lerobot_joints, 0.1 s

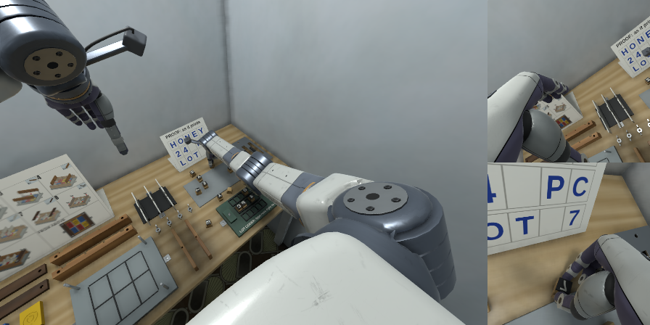R joints 50 13 -18 26 6 -53 52, 717 -353 883, -4 20 -98, 68 -71 -17, 7, tips 15 30 125, 15 60 126, 6 44 74, -10 40 66, -21 39 60. L joints 103 12 -77 99 68 -101 82, 519 -46 1350, 0 0 -100, -100 0 0, 96, tips 15 12 123, 21 -106 124, 4 -106 125, -13 -107 122, -28 -104 102. Torso joints 884. Camera 110 -52 1595, 51 -44 -74, -65 -76 0
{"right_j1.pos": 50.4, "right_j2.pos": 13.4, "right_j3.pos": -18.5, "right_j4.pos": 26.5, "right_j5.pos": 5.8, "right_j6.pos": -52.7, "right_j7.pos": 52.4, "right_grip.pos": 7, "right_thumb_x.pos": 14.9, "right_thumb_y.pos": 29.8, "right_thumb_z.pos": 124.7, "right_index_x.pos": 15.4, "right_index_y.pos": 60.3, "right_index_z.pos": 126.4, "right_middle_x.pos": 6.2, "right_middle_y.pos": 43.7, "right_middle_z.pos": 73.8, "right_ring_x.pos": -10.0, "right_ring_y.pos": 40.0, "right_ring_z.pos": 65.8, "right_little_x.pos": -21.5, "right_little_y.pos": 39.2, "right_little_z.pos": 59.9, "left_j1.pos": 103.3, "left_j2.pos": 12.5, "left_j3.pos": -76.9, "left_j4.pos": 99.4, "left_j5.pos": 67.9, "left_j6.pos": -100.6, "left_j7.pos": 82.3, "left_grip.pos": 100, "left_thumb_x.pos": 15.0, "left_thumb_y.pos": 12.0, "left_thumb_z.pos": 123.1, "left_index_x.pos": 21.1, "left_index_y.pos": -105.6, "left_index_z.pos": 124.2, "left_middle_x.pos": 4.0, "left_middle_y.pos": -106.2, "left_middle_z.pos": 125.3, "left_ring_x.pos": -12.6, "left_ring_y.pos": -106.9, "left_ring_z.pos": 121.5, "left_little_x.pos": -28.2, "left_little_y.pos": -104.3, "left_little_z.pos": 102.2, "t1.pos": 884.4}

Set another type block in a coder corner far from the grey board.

{"right_j1.pos": 50.5, "right_j2.pos": 13.4, "right_j3.pos": -18.5, "right_j4.pos": 26.4, "right_j5.pos": 5.8, "right_j6.pos": -52.7, "right_j7.pos": 52.3, "right_grip.pos": 0, "right_thumb_x.pos": 15.4, "right_thumb_y.pos": 34.8, "right_thumb_z.pos": 123.7, "right_index_x.pos": 16.4, "right_index_y.pos": 53.9, "right_index_z.pos": 124.4, "right_middle_x.pos": 6.1, "right_middle_y.pos": 43.7, "right_middle_z.pos": 73.8, "right_ring_x.pos": -10.0, "right_ring_y.pos": 40.1, "right_ring_z.pos": 65.2, "right_little_x.pos": -21.3, "right_little_y.pos": 39.2, "right_little_z.pos": 60.0, "left_j1.pos": 103.3, "left_j2.pos": 12.5, "left_j3.pos": -77.0, "left_j4.pos": 99.4, "left_j5.pos": 67.9, "left_j6.pos": -100.6, "left_j7.pos": 82.3, "left_grip.pos": 100, "left_thumb_x.pos": 15.0, "left_thumb_y.pos": 12.0, "left_thumb_z.pos": 123.1, "left_index_x.pos": 21.1, "left_index_y.pos": -105.6, "left_index_z.pos": 124.2, "left_middle_x.pos": 4.0, "left_middle_y.pos": -106.2, "left_middle_z.pos": 125.3, "left_ring_x.pos": -12.6, "left_ring_y.pos": -106.9, "left_ring_z.pos": 121.5, "left_little_x.pos": -28.2, "left_little_y.pos": -104.3, "left_little_z.pos": 102.2, "t1.pos": 884.4}
